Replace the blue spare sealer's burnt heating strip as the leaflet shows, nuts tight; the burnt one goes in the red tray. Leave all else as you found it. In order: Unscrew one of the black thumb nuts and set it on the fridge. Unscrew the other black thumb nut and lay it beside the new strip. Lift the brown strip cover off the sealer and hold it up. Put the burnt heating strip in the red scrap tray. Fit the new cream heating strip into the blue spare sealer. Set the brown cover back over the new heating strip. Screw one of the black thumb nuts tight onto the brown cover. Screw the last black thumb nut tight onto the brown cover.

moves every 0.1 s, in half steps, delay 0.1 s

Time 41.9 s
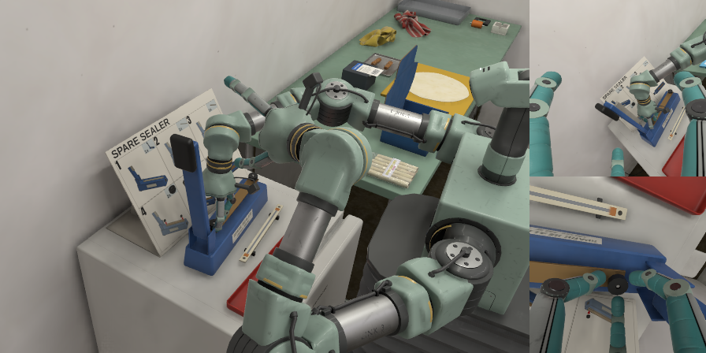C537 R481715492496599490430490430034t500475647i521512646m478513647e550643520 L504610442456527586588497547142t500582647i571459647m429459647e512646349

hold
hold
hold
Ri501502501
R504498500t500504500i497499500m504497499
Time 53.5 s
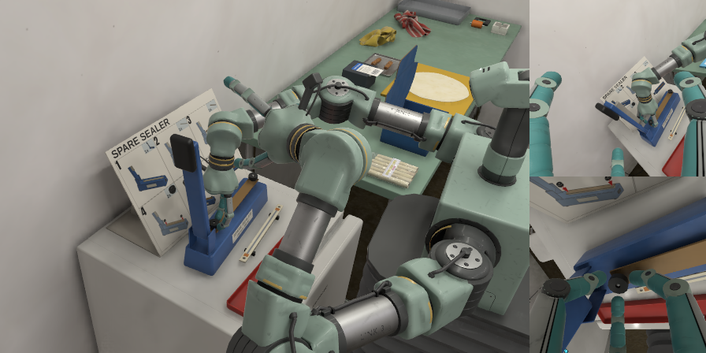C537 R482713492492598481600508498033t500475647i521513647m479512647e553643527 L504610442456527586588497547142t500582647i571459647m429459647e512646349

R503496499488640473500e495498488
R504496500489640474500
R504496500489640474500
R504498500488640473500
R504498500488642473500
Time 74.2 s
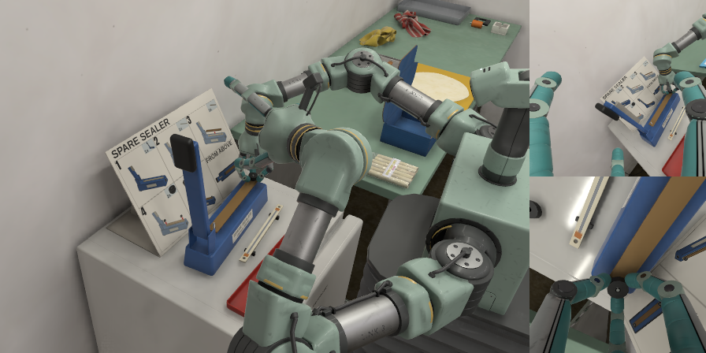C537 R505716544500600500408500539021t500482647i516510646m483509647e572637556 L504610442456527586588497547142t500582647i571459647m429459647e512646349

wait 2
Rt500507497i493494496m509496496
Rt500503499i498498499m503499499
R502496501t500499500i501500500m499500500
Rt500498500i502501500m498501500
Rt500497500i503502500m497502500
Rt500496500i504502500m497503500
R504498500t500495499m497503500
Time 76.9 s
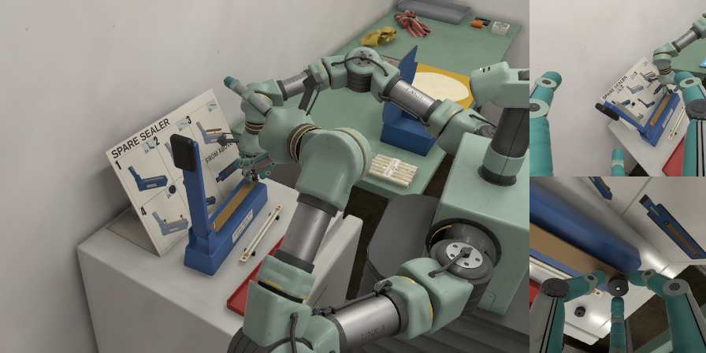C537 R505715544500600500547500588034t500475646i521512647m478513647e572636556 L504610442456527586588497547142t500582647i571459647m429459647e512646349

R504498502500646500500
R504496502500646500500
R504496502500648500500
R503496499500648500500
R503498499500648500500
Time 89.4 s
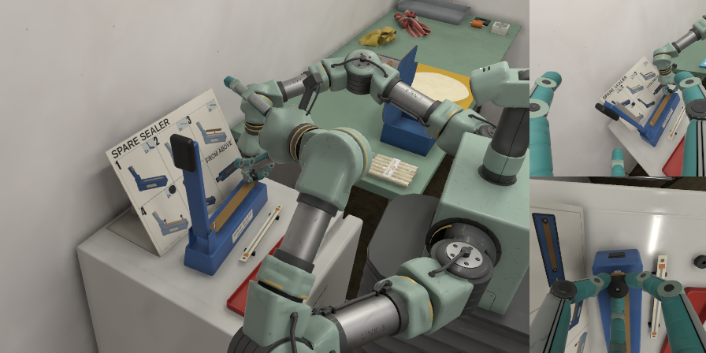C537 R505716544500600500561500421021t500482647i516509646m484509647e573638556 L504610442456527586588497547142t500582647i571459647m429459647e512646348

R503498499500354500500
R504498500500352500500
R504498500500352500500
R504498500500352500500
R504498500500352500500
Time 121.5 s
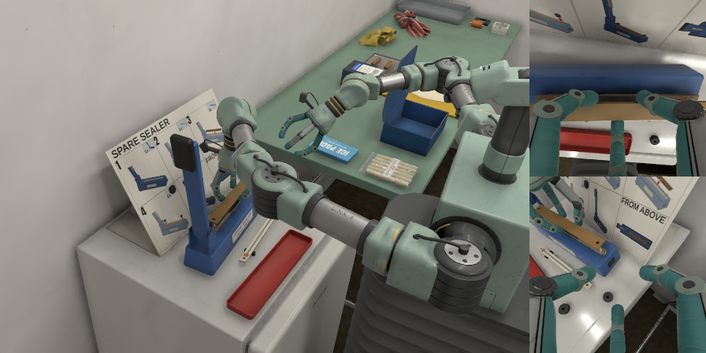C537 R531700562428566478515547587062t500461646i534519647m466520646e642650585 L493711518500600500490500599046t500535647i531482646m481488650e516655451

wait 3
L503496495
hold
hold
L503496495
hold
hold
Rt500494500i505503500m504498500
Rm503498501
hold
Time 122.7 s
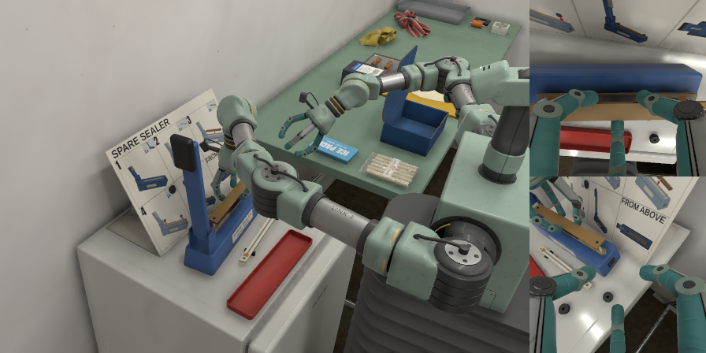C537 R531700562428566478515547587064t500458646i536521647m468519646e642650585 L493711518500600500490500599046t500535647i531482646m481488650e516655451

Rm503498501
Rm504498501
hold
Rm505498500
Rm505497499
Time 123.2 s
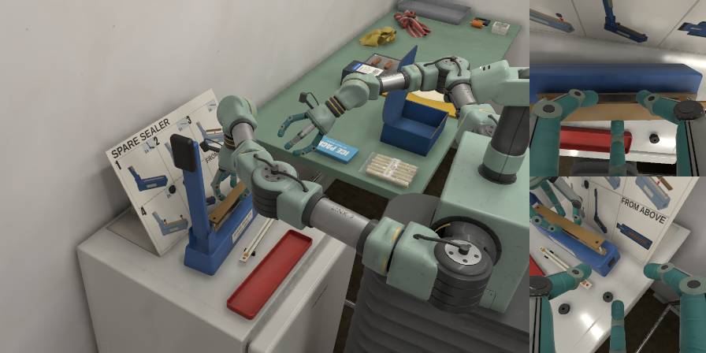C537 R531700562428566478515547587064t500455646i539522646m473516648e642650585 L493711518500600500490500599046t500535647i531482646m481488650e516655451

Rm505497499
Rm505497499
Rm504497499
hold
Rm502499500
hold
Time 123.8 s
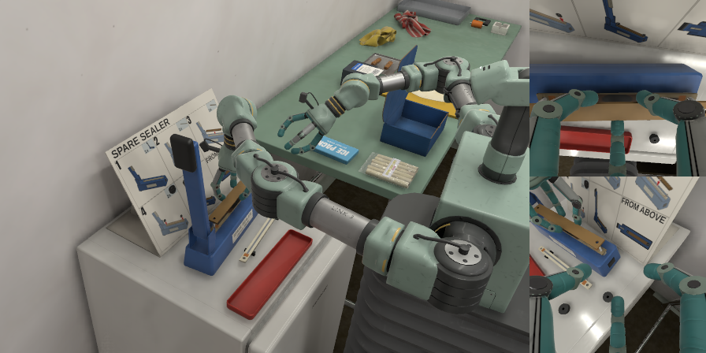C537 R531700562428566478515547587059t500455646i539522646m480512647e642650585 L493711518500600500490500599046t500535647i531482646m481488650e516655451

L506496494t500501499i500501500
L520484488t500502499i501501501
R499496493499500497500e493500501 L538472477t500502498i501502501e484502475
R489496478498504487500e462488499 L559460455i498500501
R478496461493510476500e433474497 L574456431t500498499i495498500
R466496445492516464500e407462495 L583456407503500499500t500496500i493497499
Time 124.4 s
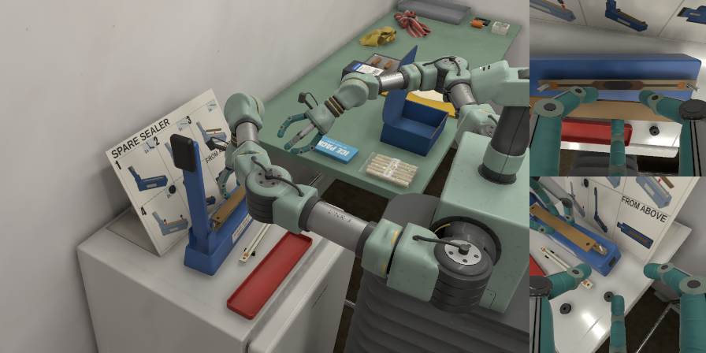C537 R530700561430567477517547586059t500455646i539522646m480512647e642650585 L499707515500600500490500599047t500538645i534484647m483490650e513655446

R461496438491522458500 L584458389504500497500
R460496435494524458500 L576462375507500495500
R460496435494526458500 L563464365510500494500
R462498436494526458500 L540464357514500492500
R460498435495526456500 L517464352517500489500
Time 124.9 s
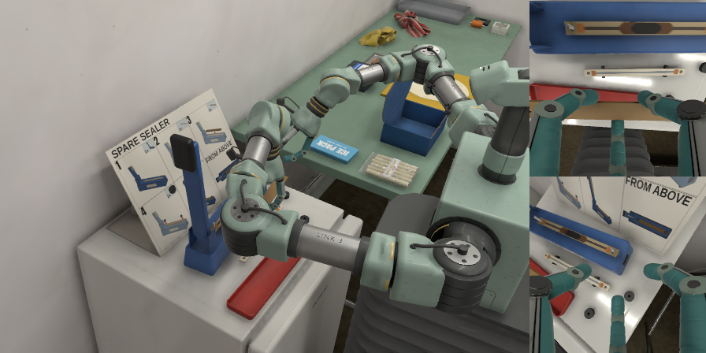C537 R522700549449584482544544578059t500455646i539522646m480512647e618640582 L513699491501600506490494599046t500536646i531483647m481489650e501657420

R460498432496526457500 L493466350523500487500e481534332
R458498431498526458500 L475468350527500488500e494538321
R457500429501528457500 L461470351533500491500e509544309
R455502428503528458500 L453472353535500494500e525542309
R452506421507528458500 L447476359540502502500
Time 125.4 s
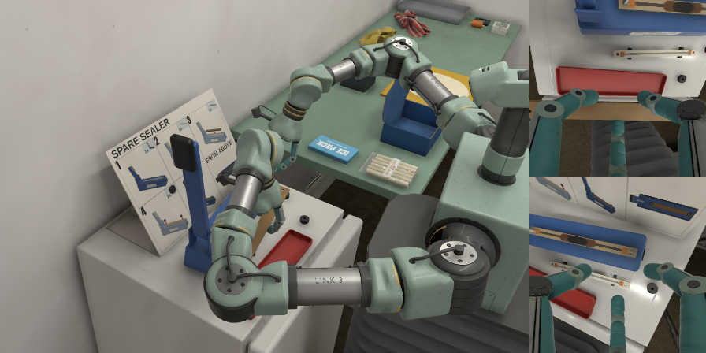C537 R514701537472595487568529568059t500455646i539522646m480512647e595633572 L508693463508597524489477597046t500536646i531483647m481489650e500664385

R447512414509526459500 L443480366543502510500
R442520406511520463500 L440484376546502516500
R442528402513514468500 L439488387547500519500
R448530412513506475500 L440492394546500521500
R458526427511502483500 L442492402545500522500
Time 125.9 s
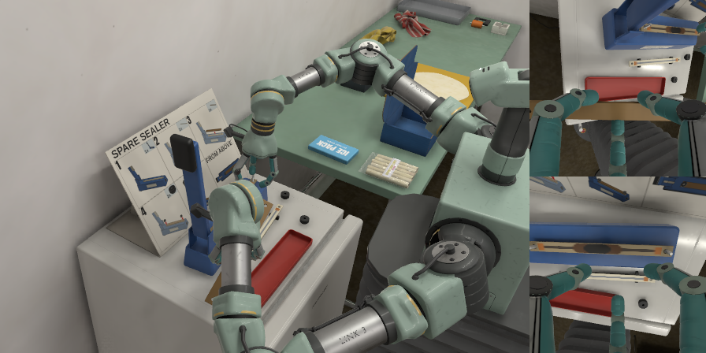C537 R505705522494600495580508559059t500455646i539522646m480512647e574630555 L497691443503587550492451587046t500536646i531483647m481489650e510671356

R473516453509500491500 L445492408542500523500
R488508475505500496500 L451492418539498521500
R498502492 L466494442528498515500
L480494466
hold
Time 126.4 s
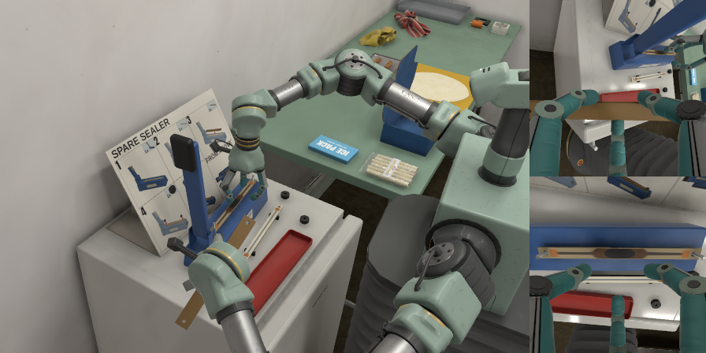C537 R500708514500600500581500559059t500455646i539522646m480512647e563632543 L487690427492571570500430571046t500536646i531483647m481489650e527672332

hold
hold
hold
hold
hold
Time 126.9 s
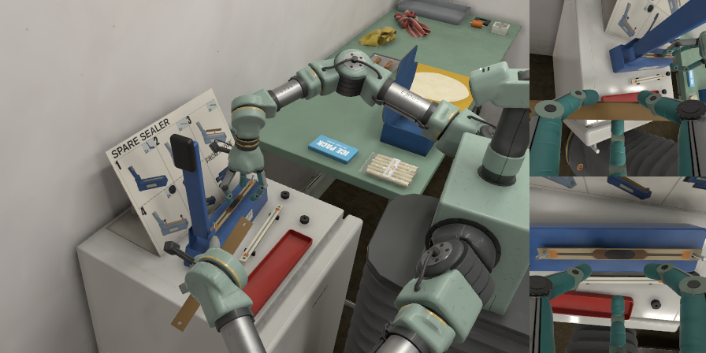C537 R500708514500600500581500559059t500455646i539522646m480512647e563632542 L486689426492570571500429570046t500536646i531483647m481489650e530671330

R505496503 L505496503
R506496506 L506496506
hold
R504496505 L504498505
hold
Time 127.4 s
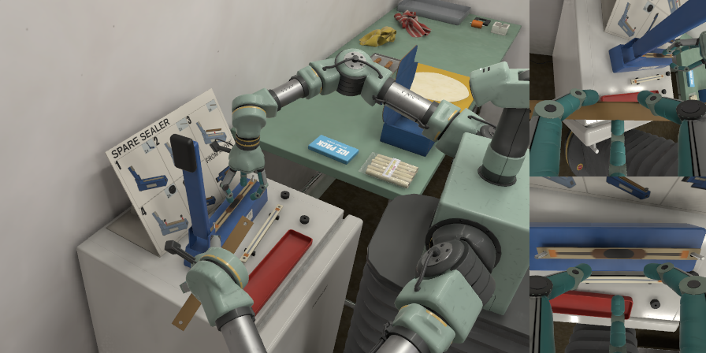C537 R500708514500600500581500559059t500455646i539522646m480512647e563632543 L486689427492570571500429570046t500536646i531483647m481489650e529672330

L504498502
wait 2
R485514510
R470530518
R462546520
R467552518
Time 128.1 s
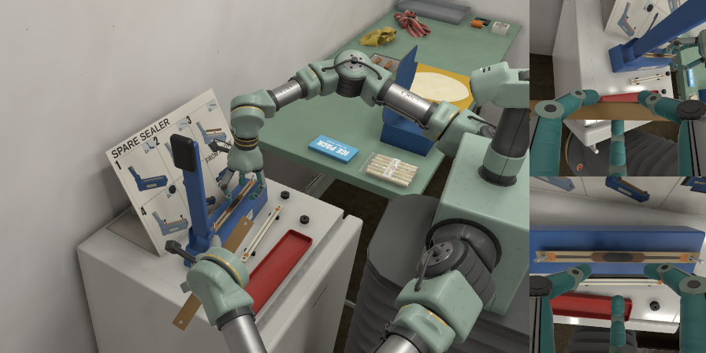C537 R498709516500600500581500559059t500455646i539522646m480512647e562634542 L486689427492570571500429570046t500536646i531483647m481489650e529672330

R480550512
R492542507
R501526503
R506514501
hold
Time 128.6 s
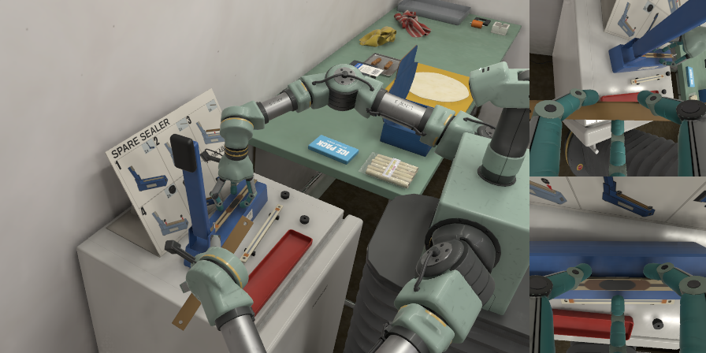C537 R493719518500600500581500559059t500455646i539522646m480512647e559642539 L486689427492570571500429570046t500536646i531483647m481489650e529672330

hold
hold
hold
Rt500509500i492496500m505497501
R504498500
Rm505497501
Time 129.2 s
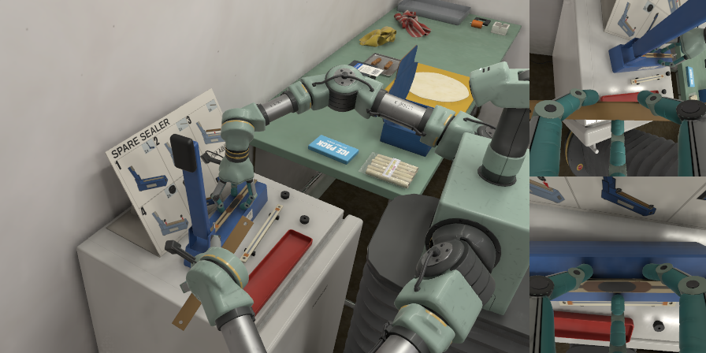C537 R494720518500600500581500559049t500462646i534520647m483510648e559642539 L486690427492570571500429570046t500536646i531483647m481489650e529672330

Ri497498500m506497500
Rm505497500
Rm505497500
Rm505496500
Rt500501501m506496499
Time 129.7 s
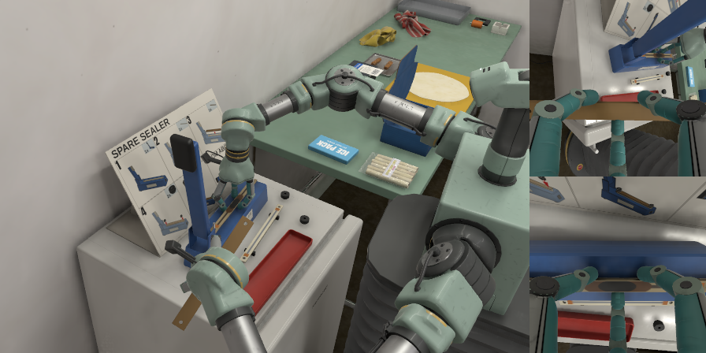C537 R494719518500600500581500559041t500464646i531518647m488507649e559642539 L486689427492570571500429570046t500536646i531483647m481489650e529672330

hold
Rt500502501
Rt500503500i498501500
Rt500503499i497501499
Rt500503498i496502499
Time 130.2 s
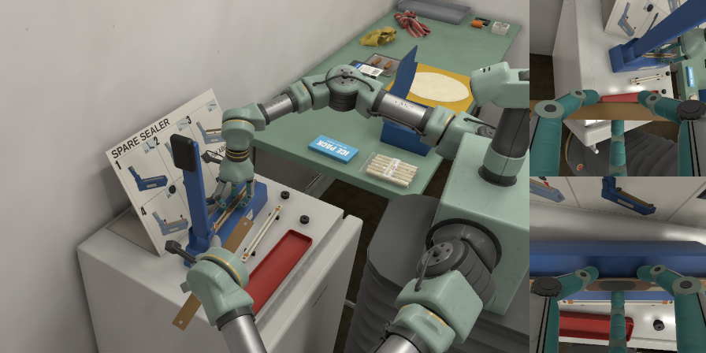C537 R494719518500600500581500559040t500464647i532518647m489506649e559642539 L486689427492570571500429570046t500536646i531483647m481489650e529672330

hold
hold
hold
R506500501
R506498501
R506494501
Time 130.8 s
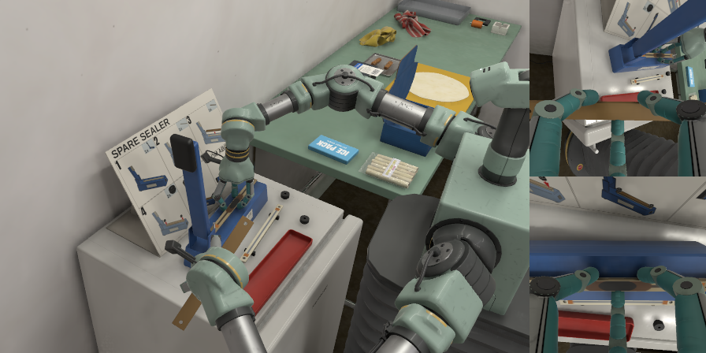C537 R494719518500600500581500559040t500465646i531518646m489506649e559641539 L486689427492570571500429570046t500536646i531483647m481489650e529672330

R504488500
R504482500
R504474500t500499501i500499501
R504472500t500498501i501499501
R504472500i501498501
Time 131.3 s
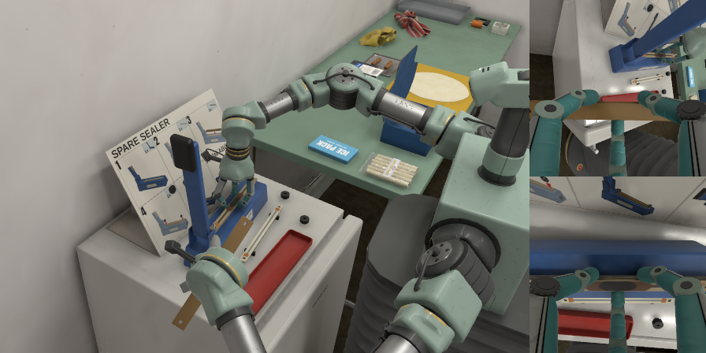C537 R494718518500600500581500559040t500465646i531518646m489507649e560640540 L486690427492570571500429570046t500536646i531483647m481489650e529672330

R504474500i499499500
R504474500t500502500i498500499
R504476500t500504500i497502499m505497499
hold
hold
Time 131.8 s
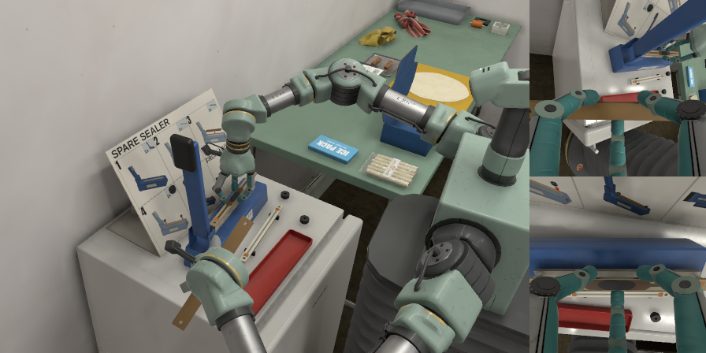C537 R494713518500600500581500559040t500463647i532517647m489506649e560637540 L486690427492570571500429570046t500536646i531483647m481489650e529672330

hold
R502496501
hold
hold
R523496492
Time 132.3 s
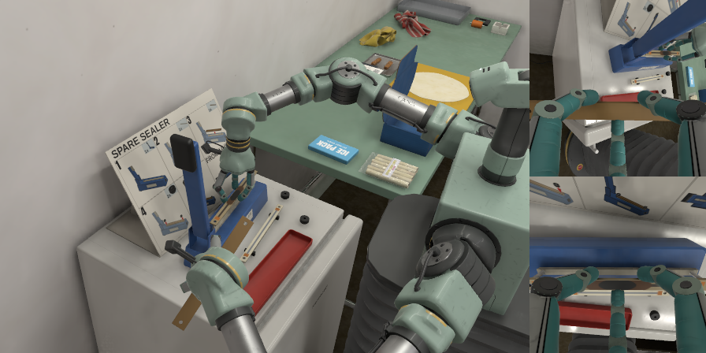C537 R494712518500600500581500559040t500465647i531518647m489506651e560637539 L486690427492570571500429570046t500536646i531483647m481489650e529672330

R545496481
R573496467
R595496452500502500500
R599504431500504500500
R594514412500508500500
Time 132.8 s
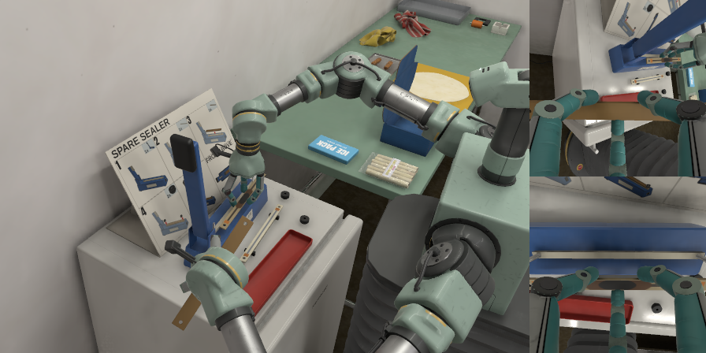C537 R504712512500600500581500559040t500465647i531518647m489506651e565633546 L486689427492570571500429570046t500536646i531483647m481489650e529672330

R577524394500510500500e487498479
R562532383500512500500
R550538379500514500500
R547540382498514499500
R540536394498512499500
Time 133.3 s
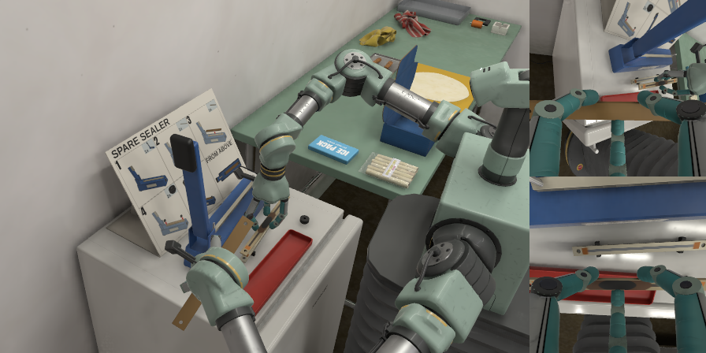C537 R517717491499600501585500553040t500465647i531518647m489506651e561634539 L486690427492570571500429570046t500536646i531483647m481489650e529672330

R536528410498510499500
R524518440
hold
hold
hold
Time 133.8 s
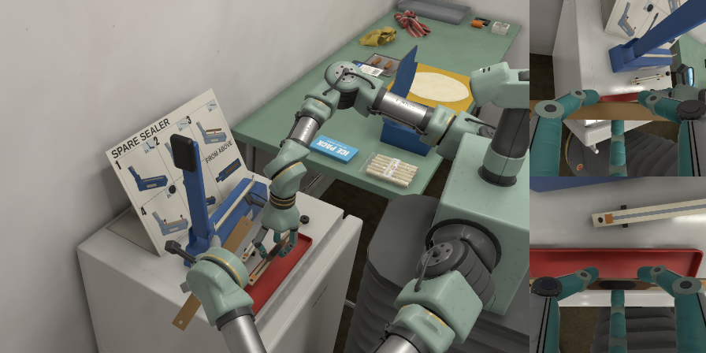C537 R522722477500600500588500548040t500465647i531518647m489506651e557637533 L486690427492570571500429570046t500536646i531483647m481489650e529672331

hold
R502520501
R499542502
R499556502
R498556504
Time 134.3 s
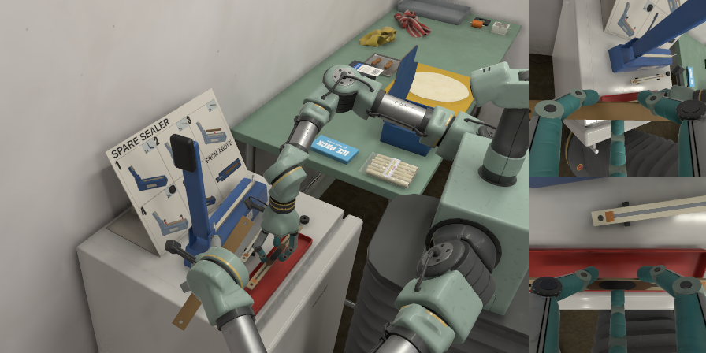C537 R521726477500600500588500548040t500465647i531518647m489506651e556639533 L486689427492570571500429570046t500536646i531483647m481489650e529672330

R501548503
R501538503
hold
R503510499
hold
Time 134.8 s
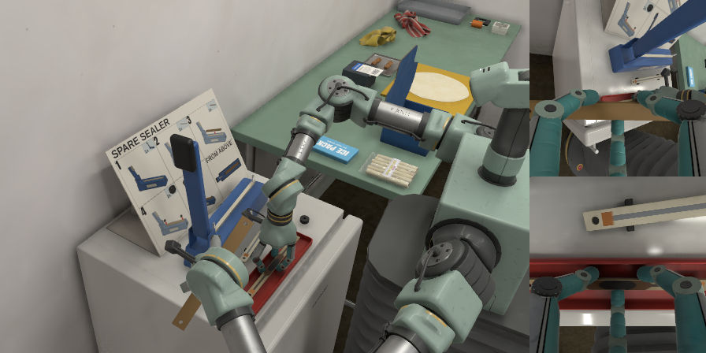C537 R521735477500600500588500548040t500465647i531518647m489506651e555645532 L486689427492570571500429570046t500536646i531483647m481489650e529672330

hold
Rt500499499i499500500
Rt500499498
Rt500489499i507504500m494503500
Rt500486500i508506500m495503500
Rt500482500i508507500
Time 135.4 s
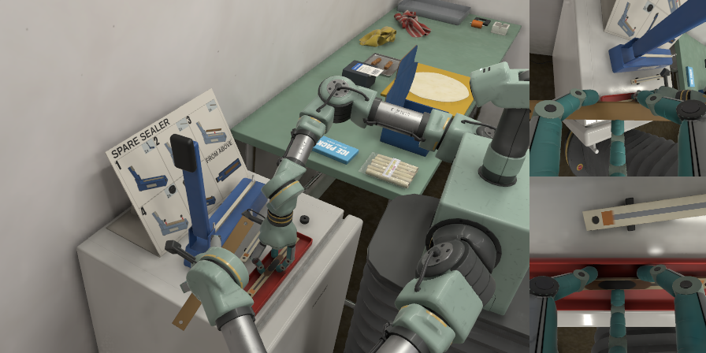C537 R521735477500600500588500548043t500461646i533518647m489506650e555646532 L486690427492570571500429570046t500536646i531483647m481489650e529672330

R504498502t500493501i504503500m494504501
Rt500501501i501500500m493505501
Rt500509501i499498500m492505502
Rt500514500
Ri498497500m496503502
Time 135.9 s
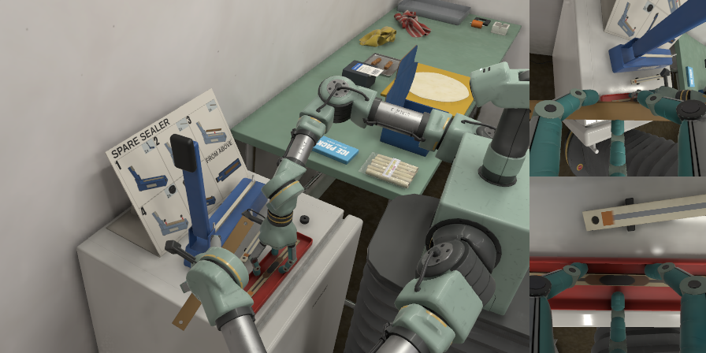C537 R521735477500600500588500548059t500453648i539523647m482510650e555646532 L486689427492570571500429570046t500536646i531483647m481489650e529672330

Rt500501500i498496500m500501502
Rt500494500i498496500m504499501
Ri499498500m506498500
Rt500496500i501501500m507497499
Rt500498500i501502500m506496498
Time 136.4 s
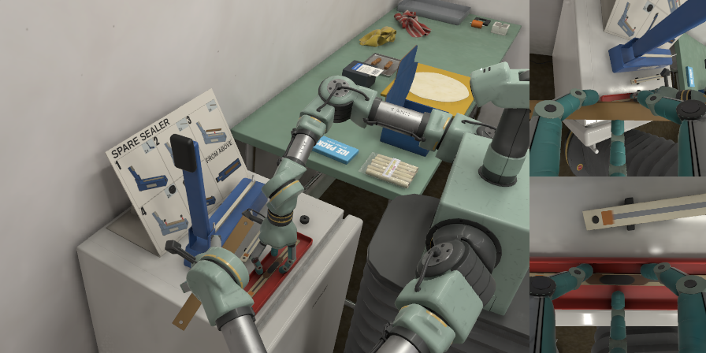C537 R521734477500600500588500548053t500455647i537519647m485510652e555646532 L486689427492570571500429570046t500536646i531483647m481489650e529672330

Ri501502500m503497498
Rm497500499
Rm494502500
Ri502501500m494503501
R503488499m497502501
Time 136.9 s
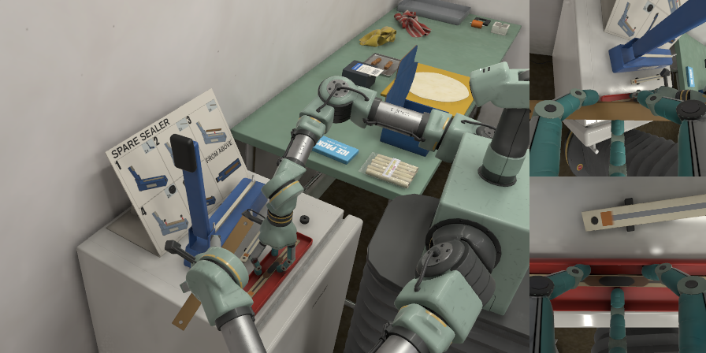C537 R521735477500600500588500548054t500454647i537521647m486508650e555646532 L486690427492570571500429570046t500536646i531483647m481489650e529672330

R502470501i501501500m498502502
R501448510500498500500m499502501
R500430530500496500500t500501500m498502499
R499432559500492500500t500501499m495503499
R497452588500490500500
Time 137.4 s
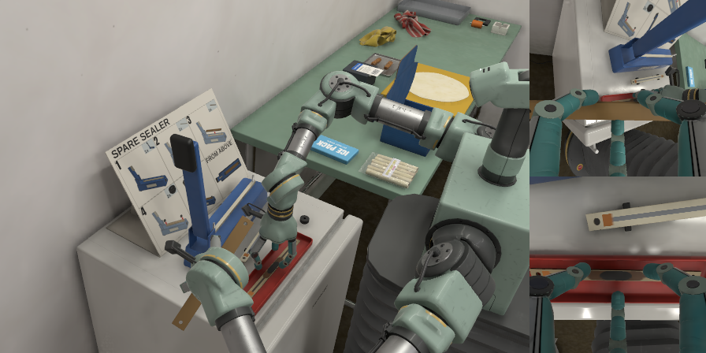C537 R521728479500600500587500549057t500454647i538522647m483510650e557640535 L486690427492570571500429570046t500536646i531483647m481489650e529672330

R498474608500488500500i501501500m496502499
R495492616500486500500
R496500607500486500500m499500498
R497502589500488500500m501499498
R499502564m502499498
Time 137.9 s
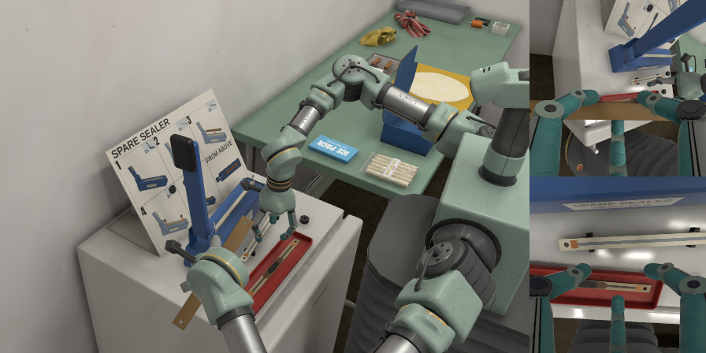C537 R520724497500600500583500555061t500455646i539522647m478513649e564637545 L486689427492570571500429570046t500536646i531483647m481489650e529672330

R500500537
R502498517
hold
hold
hold
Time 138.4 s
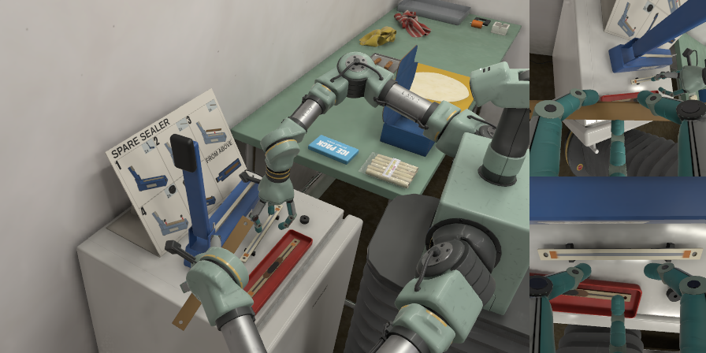C537 R519724505500600500581500558059t500455646i539523647m480512647e567637550 L486690427492570571500429570046t500536646i531483647m481489650e529672330

R484512512
R470526522500498500500
R463542525
R468548521
R481546514
R492540507
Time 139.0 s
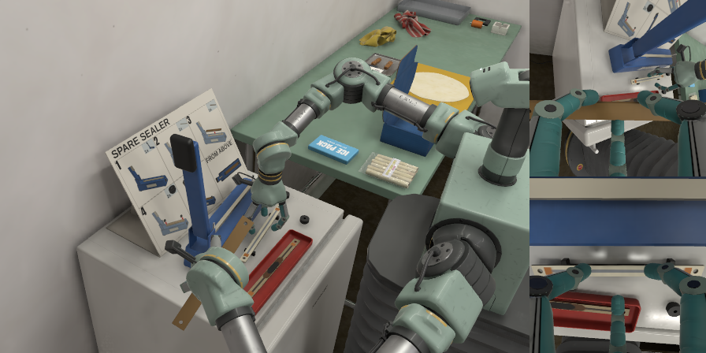C537 R514729508501600500581500559059t500455646i539523647m480512647e565642548 L486690427492570571500429570046t500536646i531483647m481489650e529672330

R499526502
R502516501
hold
hold
hold
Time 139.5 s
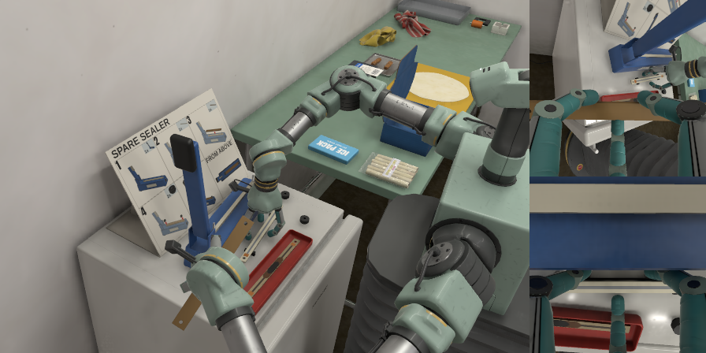C537 R513735509500600500581500559059t500455646i539523647m480512647e564646548 L486689427492570571500429570046t500536646i531483647m481489650e529672330

hold
Rt500509500i493496500m504497501
hold
Rt500508500i493496500
Rm505497500
Rm506497499
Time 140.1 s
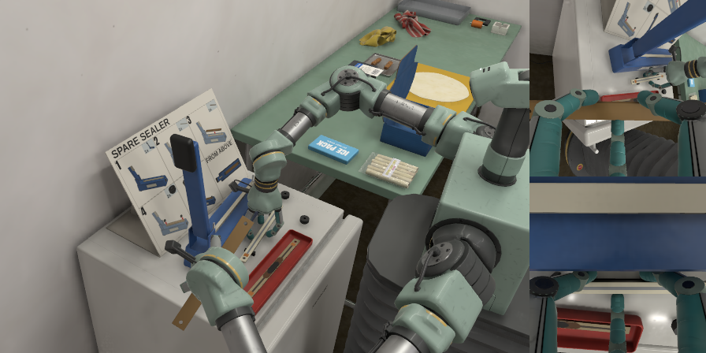C537 R513735509500600500581500559045t500464646i532519647m484509648e564646548 L486689427492570571500429570046t500536646i531483647m481489650e529672330

Rm506497499
Rm507496498
Rm507496498
Rm507496497
Ri498500499
